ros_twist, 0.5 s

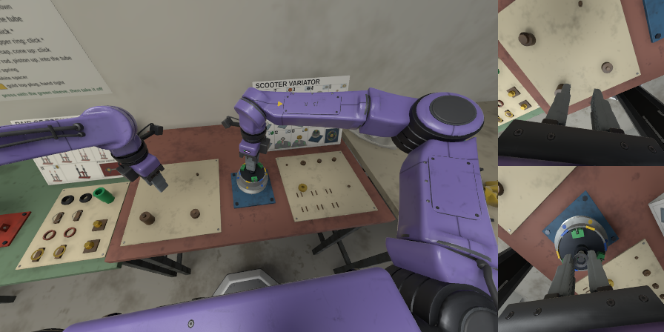R 471 -75 157, 0 0 -100, 87 -49 0, 23. L 425 216 176, 0 0 -100, -62 -78 0, 34. Base. Head -9 53. Camera 124 -11 605, 60 -9 -80, -15 -99 0

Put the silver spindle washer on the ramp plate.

right_twist: {linear: {x: 0.000, y: 0.000, z: -0.034}, angular: {x: 0.00, y: 0.00, z: 0.00}}
right_gripper: {position: 0.000}
left_twist: {linear: {x: 0.000, y: 0.000, z: 0.000}, angular: {x: 0.00, y: 0.00, z: 0.00}}
left_gripper: {position: 0.034}
cmd_vel: {linear: {x: 0.000, y: 0.000}, angular: {z: 0.000}}
head: {pan: 0.00, tilt: 0.00}
